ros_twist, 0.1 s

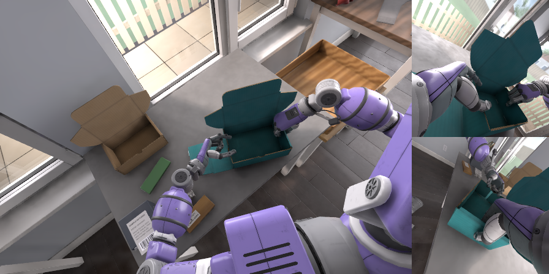R 440 -44 49, 3 5 -100, 2 100 5, 2, tips 16 33 124, 17 55 123, 7 45 59, -10 43 56. L 442 157 73, -3 -97 -24, -100 3 1, 29, tips 20 -16 125, 17 -78 126, 6 -44 73, -10 -40 65. Base. Camera 129 220 795, 46 2 -89, -23 -96 -14

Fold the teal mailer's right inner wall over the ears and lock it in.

right_twist: {linear: {x: -0.001, y: -0.001, z: 0.032}, angular: {x: 0.00, y: 0.00, z: 0.00}}
right_gripper: {position: 0.000}
right_thumb: {thumb_x: 0.000, thumb_y: 0.000, thumb_z: 0.000}
right_index: {index_x: 0.000, index_y: 0.000, index_z: 0.000}
right_middle: {middle_x: 0.000, middle_y: 0.000, middle_z: 0.000}
right_ring: {ring_x: 0.000, ring_y: 0.000, ring_z: 0.000}
left_twist: {linear: {x: 0.000, y: 0.000, z: 0.000}, angular: {x: 0.00, y: 0.00, z: 0.00}}
left_gripper: {position: 0.035}
left_thumb: {thumb_x: 0.000, thumb_y: 0.000, thumb_z: 0.000}
left_index: {index_x: 0.000, index_y: 0.000, index_z: 0.000}
left_middle: {middle_x: 0.000, middle_y: 0.000, middle_z: 0.000}
left_ring: {ring_x: 0.000, ring_y: 0.000, ring_z: 0.000}
cmd_vel: {linear: {x: 0.000, y: 0.000}, angular: {z: 0.00}}
